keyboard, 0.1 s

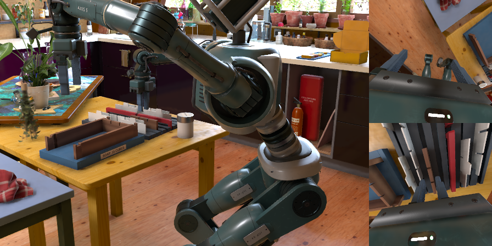R -171 464 1738, 0 100 0, 57 0 82, 25. L -294 234 1104, 0 100 0, 0 0 100, 110. Base. Camera 564, 0 29 96, 100 0 0

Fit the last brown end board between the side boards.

R> f1
